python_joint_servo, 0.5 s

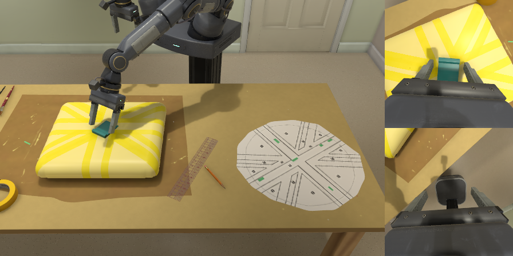R joints -46 35 -16 95 -9 62 37, 415 2 988, 0 0 -100, 0 -100 0, 110. L joints 3 68 10 48 132 -39 -151, 775 200 863, 53 5 -85, 9 -100 0, 76. Torso joints 500. Camera 1275 929 1626, -60 -42 -68, -58 82 0
right.servo_j([-0.806, 0.609, -0.275, 1.666, -0.158, 1.080, 0.652])
right.gripper.move(0.110)
left.servo_j([0.047, 1.182, 0.180, 0.832, 2.296, -0.688, -2.629])
left.gripper.move(0.076)
torso.move(0.500)

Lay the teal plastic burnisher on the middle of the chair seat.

left.servo_j([-0.010, 0.897, 0.124, 1.172, 2.305, -0.664, -2.523])
left.gripper.move(0.110)
